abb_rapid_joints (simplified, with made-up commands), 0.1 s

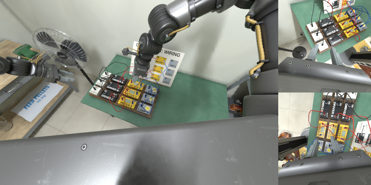R joints 116 12 -120 115 -38 9 -72, 453 -8 313, 1 35 -94, 100 -7 -2, 40. L joints 100 70 -116 99 -39 23 60, 531 394 262, 27 -58 -77, -91 -42 0, 41. Torso joints 875. Base. Camera 116 -5 733, 49 -5 -87, -9 -100 0
T_ROB_R: MoveAbsJ [115.9,12.3,-119.7,114.9,-38.2,8.9,-72.1], v10, fine, tool0;
T_ROB_R: g_MoveTo 39.6;
T_ROB_L: MoveAbsJ [99.9,70.4,-115.9,98.7,-39.1,23.4,60.0], v10, fine, tool0;
T_ROB_L: g_MoveTo 40.5;
Set_torso [875.1];
Set_base [0.0,0.0,0.0];

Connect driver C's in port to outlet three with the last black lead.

T_ROB_R: MoveAbsJ [120.8,16.0,-122.1,121.8,-42.4,11.2,-69.6], v400, fine, tool0;
T_ROB_L: MoveAbsJ [99.8,70.3,-115.9,98.6,-39.0,23.5,60.0], v10, fine, tool0;
Set_base [0.1,0.0,0.0];
